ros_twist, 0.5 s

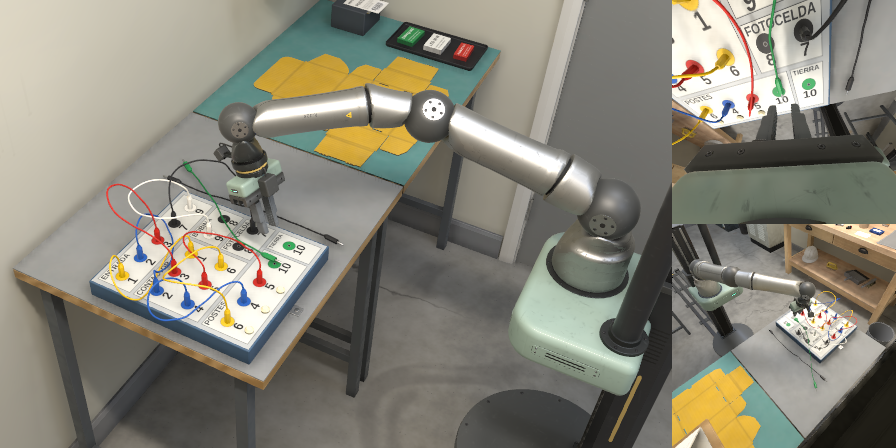R 640 249 127, -32 6 -95, -19 -98 0, 20. Camera -1 1363 1284, 30 -68 -67, -89 -45 6

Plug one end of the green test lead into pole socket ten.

twist: {linear: {x: -0.007, y: 0.017, z: -0.121}, angular: {x: 0.01, y: 0.15, z: 0.23}}
gripper: {position: 0.020}
